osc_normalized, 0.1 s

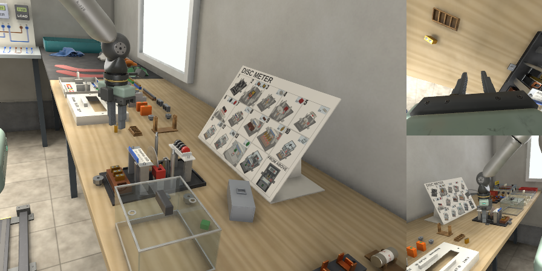R 437 3 88, 0 -1 -100, 44 -90 1, 32. Base. Camera 229 -834 414, 49 79 -38, 87 -49 10

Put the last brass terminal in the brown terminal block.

[0.033, 0.144, -0.029, 0.002, -0.003, -0.189, 0.42, 0.000, 0.000, 0.000]
